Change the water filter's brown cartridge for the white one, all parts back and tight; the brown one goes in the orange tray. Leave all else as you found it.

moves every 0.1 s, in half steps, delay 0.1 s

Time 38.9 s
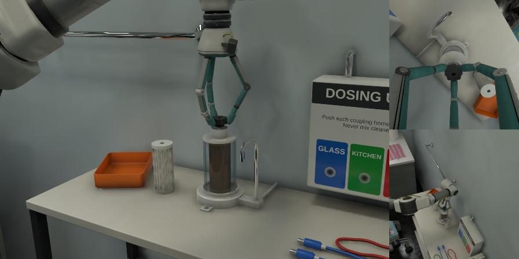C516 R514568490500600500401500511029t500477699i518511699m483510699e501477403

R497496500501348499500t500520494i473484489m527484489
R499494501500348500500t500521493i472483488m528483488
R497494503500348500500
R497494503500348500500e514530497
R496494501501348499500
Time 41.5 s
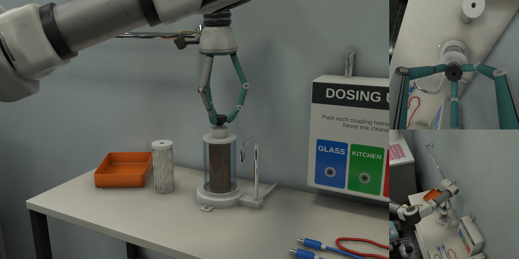C516 R514567490500600499557500582029t500478698i517511699m483511699e508492401

R484454490
R473466476t500516496i477487491m526485489
R448502456t500513497i481489493m522488492
R429536438i479489492
R415566427
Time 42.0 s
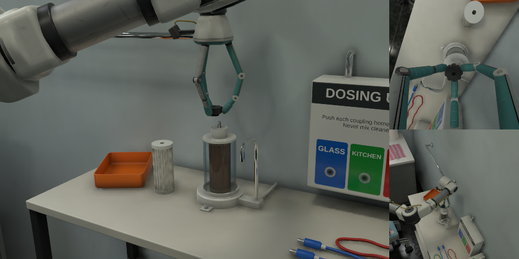C516 R511561487500600500557500582029t500478699i518510699m483511699e508492398

R409584427
R407596433
R410606441
R418616455e511556471
R430626466
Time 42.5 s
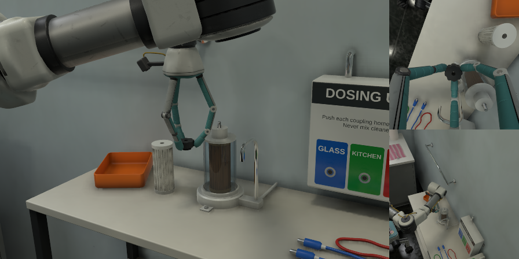C516 R496576475501600500557500582029t500477699i518510699m483511699e510501387

R449634478
R464634485t501515496i478489492m523487491
R479614491t501517495i475487490m525485489
R487590493t501519494i472486488m528484487
R493562496t501521494i471485488m530484487
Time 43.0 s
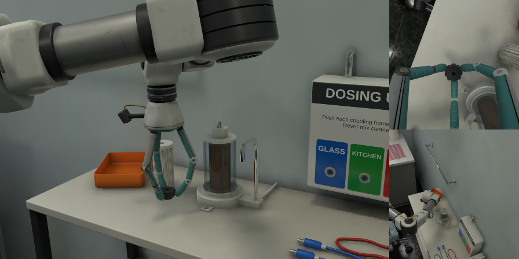C516 R484604469500600499557500582029t500477699i517511699m483510699e511507389

R496544499t501514497i480490493m522489492
R497526500
Rt501513496i479490492
Rt501514496m521488492
Rt501516495i476488491m524486490
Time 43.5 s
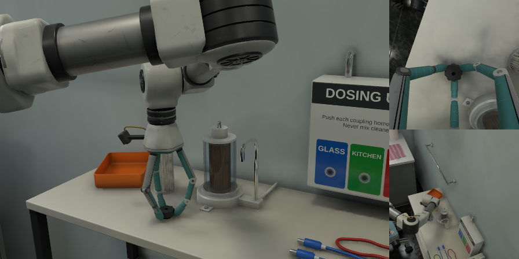C516 R484613469500600499557500582029t500477699i518511699m483511699e512508392

Rt501518494i474487489m527485488
Rt501521494i471485488m530483487
Rt501515496i478489492m523487491
R499498499t500505499i493496498m508496498
Rt500499500i501500500m499500500
Rt500499500i501501500m499501500
Rt500498500i501501500m498501500
Rt500498500i501501500m498501500
R497492500t500494500i506503500m494503500
R497468500t500491500i509505500m491505500
R497436500t500494500
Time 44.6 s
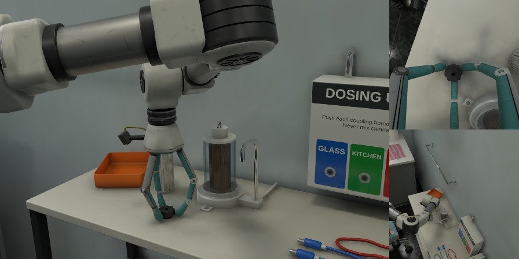C516 R484613469500600499557500582037t500473699i521512699m479513699e512508391

R501402501501504499500e496498463
R507376501500508500500e495496462
R520364508500510500500
R536362515500510500500
R556370526500510500500
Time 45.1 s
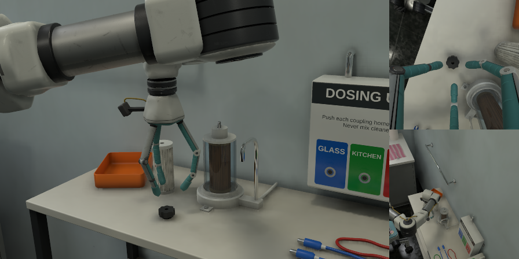C516 R485595470500600500560500580053t500467699i529517699m471517700e511507386

R571380538500510500500
R583392552499512499500
R588404565499512499500e493450551
R589416575499512499500e493454562
R586430575501510499500
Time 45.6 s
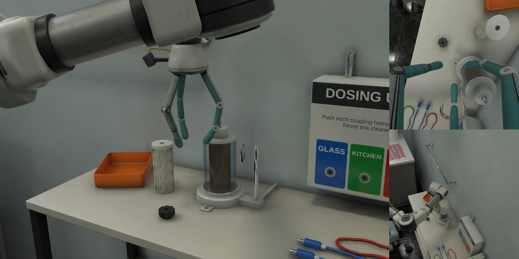C516 R499572478500600500566500575053t500467699i529517699m471517700e509498389

R572462564501510499500
R552492547501508499500
R530520526
R513538512
R503546503
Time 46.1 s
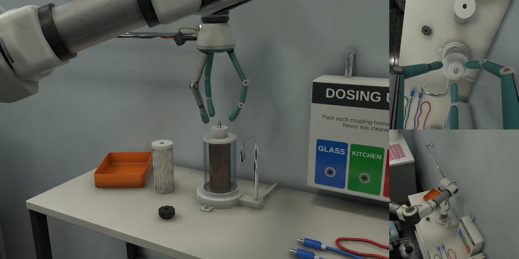C516 R513565489500600500570500571053t500467699i529517699m471517700e508493400

R499546499
R496534499
hold
hold
hold
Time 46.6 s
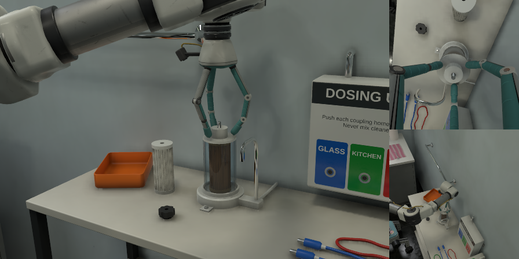C516 R514574490500600500570500571053t500467699i529517699m471517700e509495401

hold
hold
hold
R496496499
R494494497
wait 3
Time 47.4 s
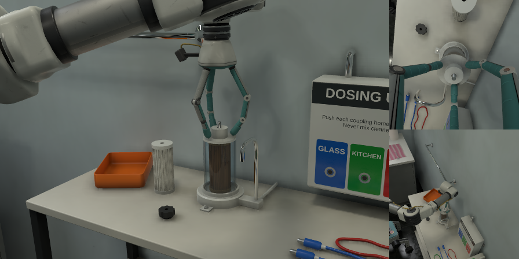C516 R514574490500600500571500571053t500467699i529517699m471517700e509495401

hold
Rt500504500i496497500m504497500
hold
Rt500504500m504497500
Rt500504500i496498500m504498500
Rt500504500i496498500m504498500
Rt500504500i496498500m504498500
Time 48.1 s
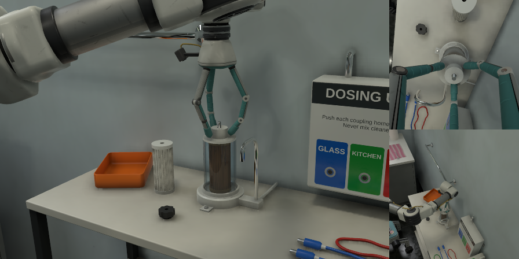C516 R514574490500600500571500571044t500471699i525514699m475514699e509495401

Rt500504500i496498500m501500500
Rt500504500i496498500m499501500
Rt500504500i496498500
Rt500501500i498499499m503498499
Rt500504499i493496498m509495498
Rt500507498i491494497m512493497
R499484499t500508497i489493496
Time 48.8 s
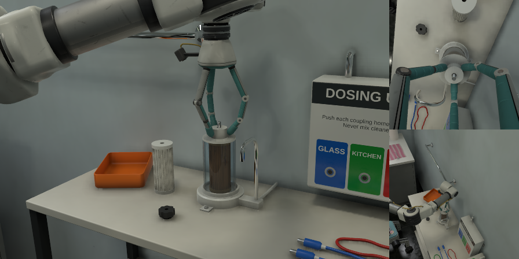C516 R514574490500600500571500571034t500477699i519512699m478513699e509495401

R496460499t500509497i488493496m511494496
R497426500i488493496
R496394499t500508498
R496370499i488492496m512493497e487466504
R496358499t500510497i486491495m514492496
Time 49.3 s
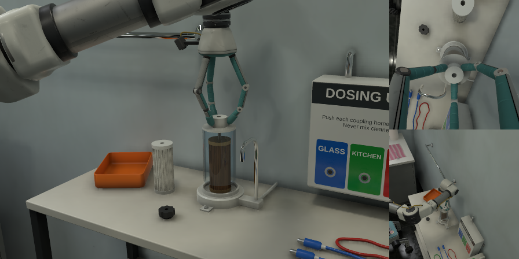C516 R514565490500600500571500571032t500478699i519511699m479512699e508492401

R496354499t500511497i484490494m515491495
R496356499t500512497i483490494m516490495
R494366497
R493388493
R490420476
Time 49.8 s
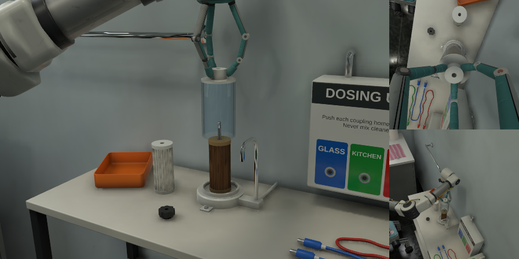C516 R514538490500600500570500571031t500478699i519510699m480512699e503482403

R485454447e505508463
R479486416
R474512389
R472532376
R472544370
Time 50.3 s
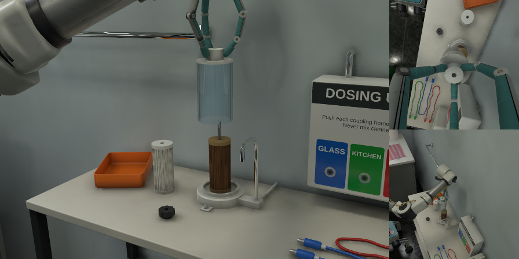C516 R511529479500600500571499571031t500478699i519510699m480512699e504483394

R478554373
R489562379
R498562398
R503550431
R505534460
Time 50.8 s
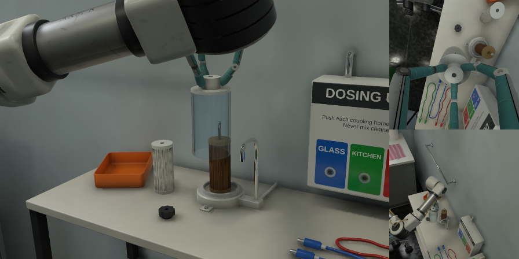C516 R508540455500600501571499571031t500478699i519510699m480512699e507504373

R504524479
R504518487
R504518487i484489494
R505518489e497522486
R505518489e495522485
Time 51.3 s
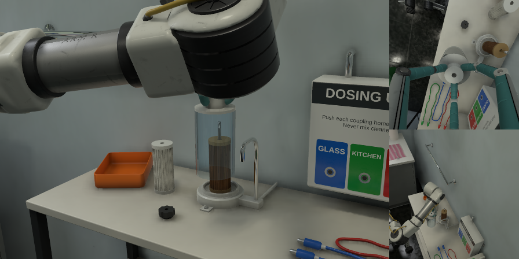C516 R510547449500600500571500571031t500478699i519510699m480512699e508513369

R505516489e496520487
R505518489
R507518490
R504520493
R503520494e503534500
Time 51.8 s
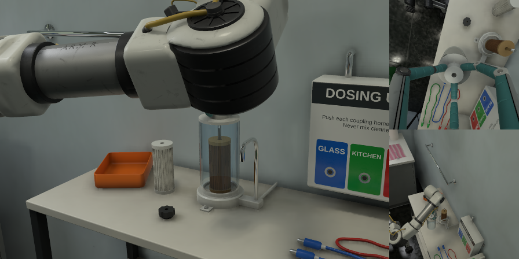C516 R512551447500600500571500571031t500478699i519510699m480512699e507517367

R501524496
R501526493e500534500
R501528493e498538493
R501528493e497538494
R501526493e497536492
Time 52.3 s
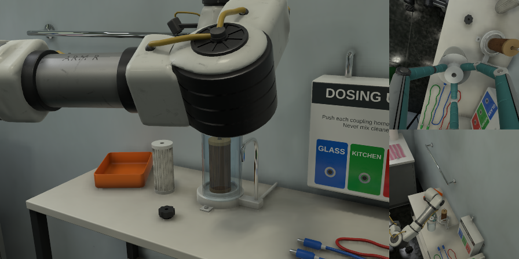C516 R513557446500600500571500571031t500478699i519510699m480512699e507523366

R500526494e497534494
R500526494
R500544494
R501574496
R501586496
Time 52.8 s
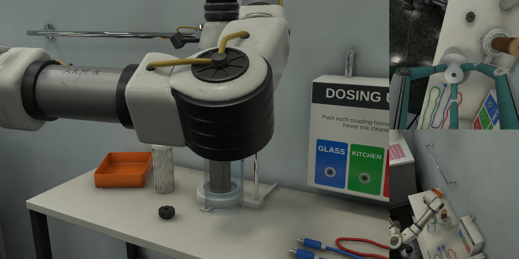C516 R514563445500600500571500571031t500478699i519510699m480512699e507529365

R500578497t501513496m515489494
R497558497
R496542499
R496528499
hold
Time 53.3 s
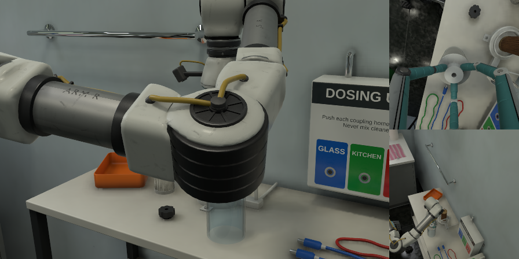C516 R514577444500600500571500571031t500478699i519510699m480511699e505539363

hold
Rt501512496i483490494m514490495
hold
hold
R499496499t501509498i488493496m510493497
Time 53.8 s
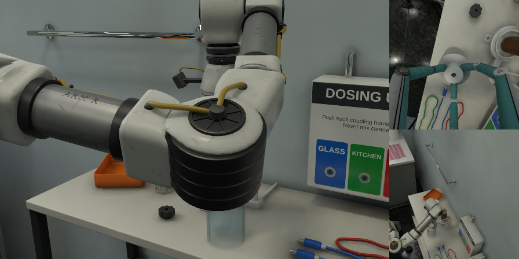C516 R514580444500600500571500571031t500478698i519510699m480511699e504541362

R499494499t500503499i497498499m503498499e500494500
Rt500499500i501500500m500501500e499496496
R497494500t500499500i501501500m499501500
Rt500498500i502501500m499501500
R497492500t500498500i502501500m498501500
R497472500t500493500i506504500m495503500
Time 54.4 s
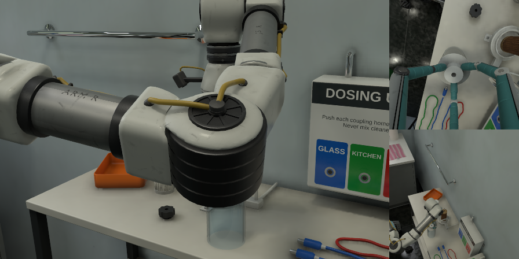C516 R514580444500600500571500571036t500475699i521511699m478512699e504540362

R496448504t500488500i511507500m490506500
R489432520501500496500t500487500i512508500m489507500
R484428543504500493500t500492501
R477438575504500490500
R475450604505500489500
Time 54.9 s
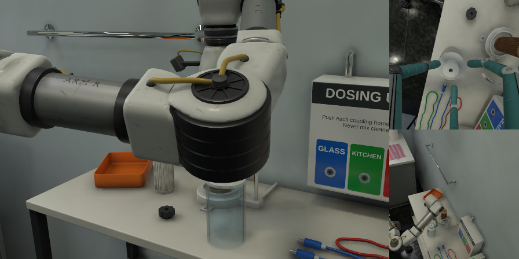C516 R513571447502600501570498571064t500461699i533519699m466519699e506532364

R481462623507500487500e508344569
R488470633508500489500t500499500
R498478637508500489500
R506488636510500487500
R507510623510500487500
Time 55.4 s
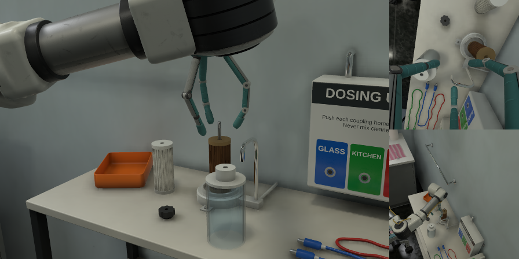C516 R512563470510599504570491571067t500460700i534520699m465520699e508500379

R506534600510500487500
R503554566510500490500
R501564537507498493500
R500566514e510524510
R497566503503500497500e511528503
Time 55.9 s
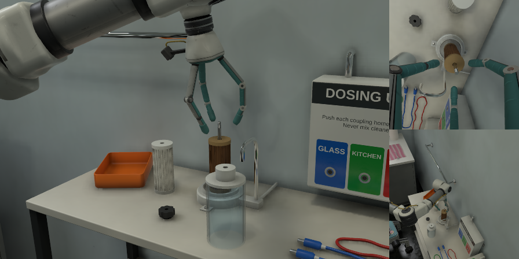C516 R514570489518598508569482570067t500460700i534520699m465520699e506490394

R497562500
R496554499501500499500
R499536499
hold
hold
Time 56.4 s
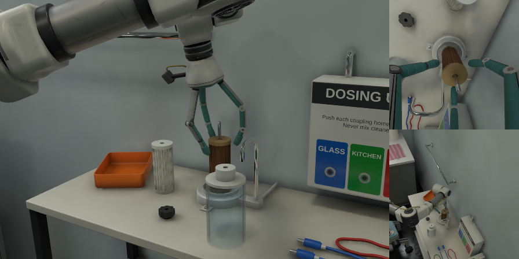C516 R514582490519598509569480570067t500460700i534520699m465520699e508493396

R496500499
hold
hold
Rt500503500i498499500m502499500
Rt500505500i496498500m504498500
Rt500505500
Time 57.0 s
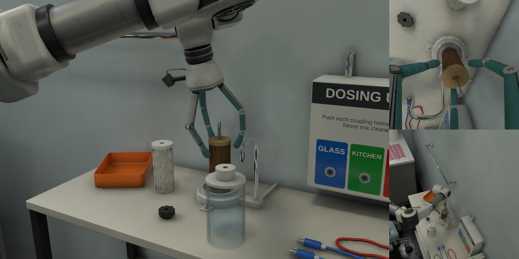C516 R514583490519598510569480570065t500461700i534519699m466520699e508494396

Rt500505500i496498500m504498500
Rt500505500i496498500m504497500
Rt500505500i496498500m504497500
Rt500506500i496498500m504497500
Rt500506500i496498500m504498500
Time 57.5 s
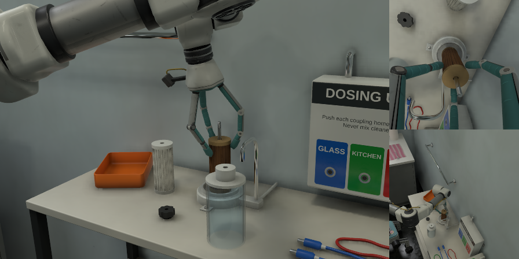C516 R514583490519598510569480570050t500469700i528516699m472516699e508494396

Rt500506500i496498500m504498500
Rt500500499i496498500m500501500
Rt500507498i493496498m508495498
Rt500518494i480488493m521487493
Rt500528491i469481488m533480487
Rt500529490i467480486m535480485
R499492499t500528491m535480486
R497468500
R497436500i467480486
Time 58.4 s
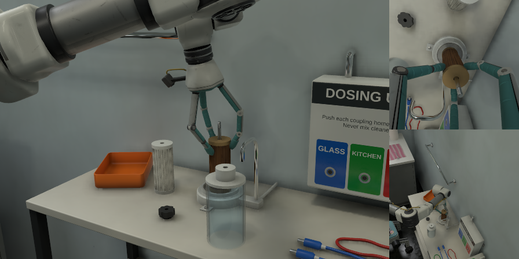C516 R514583489518598509569480570042t500474698i524515699m475515699e508494396

R497398500
R496370499
R494350500e487468490
R494342500e486466495
R494342500i465482486m533479486e482458499
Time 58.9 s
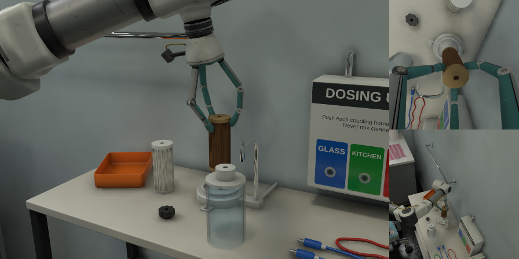C516 R514567490518598509569480570042t500474698i525514699m476515699e506489394

R494346500
R492364500
R487390502500498500500
R466428515500492500500
R441464532500486500500
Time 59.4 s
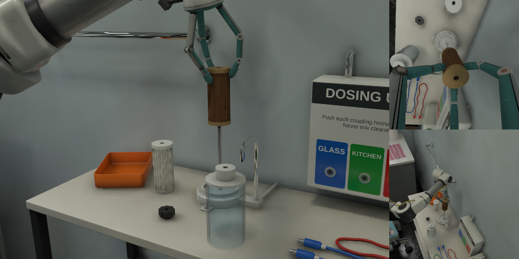C516 R513540490518598510569480570042t500474698i524515699m475515699e502480394

R415512551497480500500
R395534566497476500500
R383544570499476501500e489486572
R377546570499476501500e486488578
R377550570500476503500
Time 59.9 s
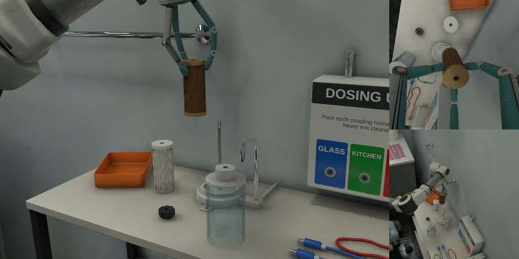C516 R500539498517598511560481577042t500474698i524515699m475515699e498474404

R378552572500476503500
R380556570500476503500
R381560569500476503500t500526492i466480486
R384568566499474501500e476510597
R390576566499474501500e486534598
